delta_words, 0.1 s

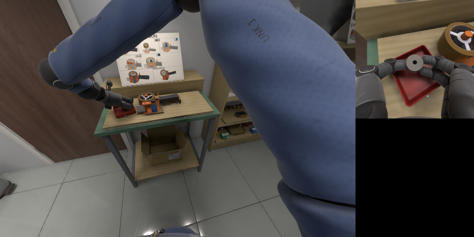R -321 401 581, 4 73 68, 100 0 -6, 27, tips 0 -27 158, 15 24 160, -15 23 160. Base. Camera 452, 0 66 75, 100 0 0

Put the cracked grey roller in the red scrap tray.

R right 0 open 5t500498500i500502500m500502500 B500500500
